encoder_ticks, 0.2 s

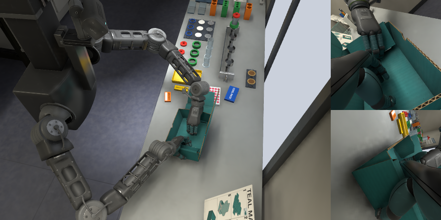R joints 45 47 -69 112 47 -42 -37, 524 -86 37, 58 -6 -81, 2 100 -5, 51, tips 15 15 124, 22 82 125, 4 80 126, -13 80 122. L joints 72 32 -88 79 108 -56 -66, 549 56 38, 8 -1 -100, 18 98 0, 40, tips 15 -19 124, 21 -74 126, 4 -74 125, -12 -75 121. Torso joints 306. Base. Camera 530 -656 1178, -10 58 -81, 99 13 -2
2563,2587,1265,3320,2583,1573,1625,51,15,15,124,22,82,125,4,80,126,-13,80,122,2862,2416,1042,2952,3275,1413,1294,40,15,-19,124,21,-74,126,4,-74,125,-12,-75,121,306,0,0,2048

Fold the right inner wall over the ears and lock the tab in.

2563,2587,1265,3321,2582,1574,1625,49,14,16,124,21,80,125,3,78,125,-13,80,122,2848,2410,1042,2941,3271,1421,1283,40,15,-19,124,21,-74,126,4,-74,125,-12,-75,121,306,0,0,2048
